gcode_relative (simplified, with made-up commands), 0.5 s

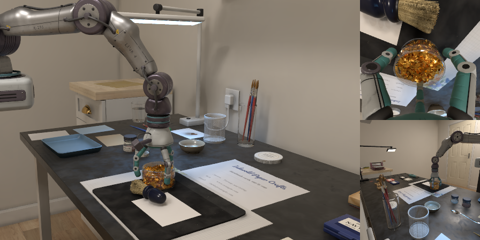R 383 -314 39, 0 0 -100, 8 100 0, 90, tips 0 -53 123, 45 26 124, -45 26 124. Camera -82 -1136 397, 53 82 -22, 84 -54 1

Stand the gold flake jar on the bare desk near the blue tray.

G91 G1 X0.0 Y0.0 Z0.0 A0.0 B0.0 C0.0 S64.8
M100 (thumb) 0.0 10.6 0.3
M100 (index) -15.7 -9.7 -1.1
M100 (middle) 15.6 -9.6 -1.1
